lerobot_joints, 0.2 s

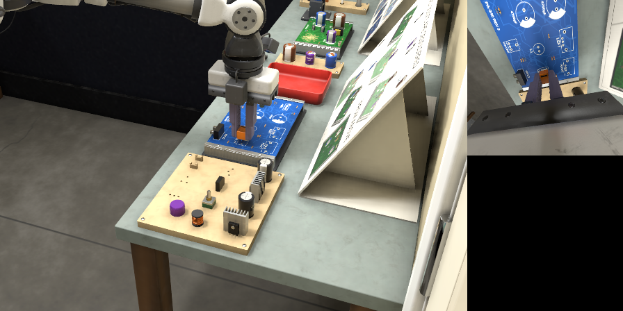R joints -50 96 102 91 84 78 -69, 791 54 49, 0 0 -100, 49 -87 1, 15. Torso joints 628. Base. Camera 217 -598 612, 53 62 -58, 77 -64 1
{"j1.pos": -50.3, "j2.pos": 96.4, "j3.pos": 101.6, "j4.pos": 91.3, "j5.pos": 83.7, "j6.pos": 78.0, "j7.pos": -69.1, "grip.pos": 13, "t1.pos": 628.3, "forward.pos": 0.0, "left.pos": 0.0, "turn_left.pos": 0.0}

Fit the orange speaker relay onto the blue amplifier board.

{"j1.pos": -49.9, "j2.pos": 96.0, "j3.pos": 102.2, "j4.pos": 90.8, "j5.pos": 83.9, "j6.pos": 78.0, "j7.pos": -69.6, "grip.pos": 0, "t1.pos": 628.3, "forward.pos": -0.1, "left.pos": 0.1, "turn_left.pos": 0.0}
